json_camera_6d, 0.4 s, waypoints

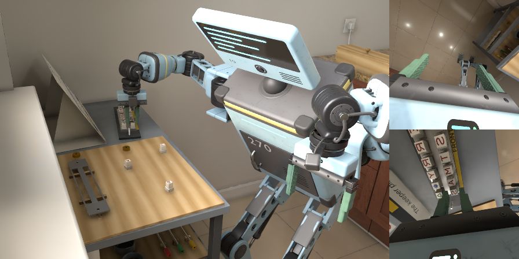R -248 -37 1546, -5 90 43, 97 -6 24, 24. L 248 147 795, -3 90 43, -68 -34 65, 110. Base. Camera 697, 3 -90 -43
{"right": {"position": [-0.248, -0.037, 1.546], "rotation": [-0.245, -0.427, 0.870, 0.968, -0.064, 0.242], "gripper": 0.024}, "left": {"position": [0.248, 0.147, 0.795], "rotation": [-0.736, 0.270, -0.621, -0.676, -0.339, 0.654], "gripper": 0.110}, "base": [0.000, 0.000, 0.000]}

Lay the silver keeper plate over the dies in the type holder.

{"right": {"position": [-0.258, -0.029, 1.484], "rotation": [-0.243, -0.426, 0.871, 0.969, -0.067, 0.238], "gripper": 0.065}, "left": {"position": [0.248, 0.148, 0.795], "rotation": [-0.736, 0.270, -0.621, -0.676, -0.339, 0.654], "gripper": 0.110}, "base": [-0.001, 0.000, 0.000]}
